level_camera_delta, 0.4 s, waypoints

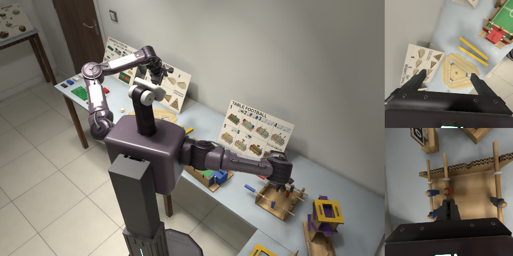R 460 1372 991, 40 91 2, -62 29 -73, 6. L -194 1015 1488, 16 91 39, -26 42 -87, 110. Base. Camera 1446, -1 68 74, 100 2 0

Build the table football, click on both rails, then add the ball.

R491448508500491500494 L500500500 B500500500
